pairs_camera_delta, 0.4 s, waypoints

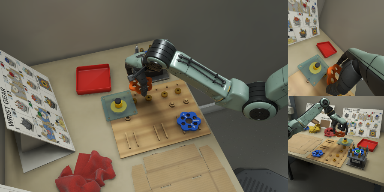R -26 -47 1078, 2 64 77, -51 -66 56, 54, tips 20 6 149, 18 104 150, 8 54 76, -14 51 67. Base. Camera 1786, -2 -63 -77

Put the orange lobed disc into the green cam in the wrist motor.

position x=+33 y=-114 z=+92 rotation rx=+0.3 ry=+6.3 rz=+7.7 grip=-15 thumb thumb_x=+1 thumb_y=+41 thumb_z=-6 index index_x=+5 index_y=-40 index_z=-7 middle middle_x=+0 middle_y=+0 middle_z=+0 ring ring_x=+0 ring_y=+0 ring_z=+0 | base forward=+0 left=+0 turn_left=+0.0
